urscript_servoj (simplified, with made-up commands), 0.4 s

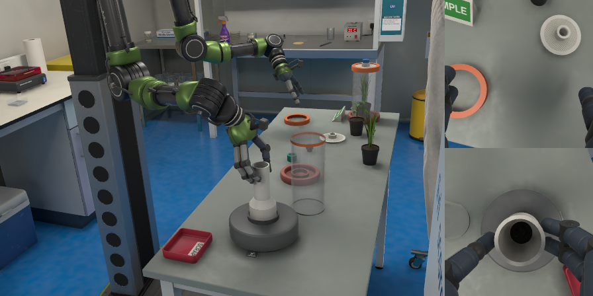R joints 30 1 97 44 -85 71, 525 -380 183, 38 -14 -91, -33 -94 0, 46, tips 0 -31 145, 12 31 146, -12 31 146. L joints 37 2 87 49 -92 49, 508 396 145, 47 3 -88, 10 -99 2, 126, tips 0 75 145, 12 -74 147, -12 -74 147. Torso joints 813. Camera 777 -1414 695, -29 88 -38, 95 29 -7
right: servoj([0.5282, 0.0124, 1.6906, 0.7644, -1.4761, 1.2416])
right: rq_move(163)
right: set_thumb([0.000, -0.031, 0.145])
right: set_index([0.012, 0.031, 0.146])
right: set_middle([-0.012, 0.031, 0.146])
left: servoj([0.6527, 0.0385, 1.5227, 0.8519, -1.6015, 0.8471])
left: rq_move(0)
left: set_thumb([0.000, 0.075, 0.145])
left: set_index([0.012, -0.074, 0.147])
left: set_middle([-0.012, -0.074, 0.147])
set_torso([0.813])

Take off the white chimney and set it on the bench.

right: servoj([0.5274, 0.0126, 1.6865, 0.7642, -1.4719, 1.2394])
right: rq_move(209)
right: set_thumb([0.000, -0.024, 0.145])
right: set_index([0.012, 0.023, 0.146])
right: set_middle([-0.012, 0.024, 0.146])
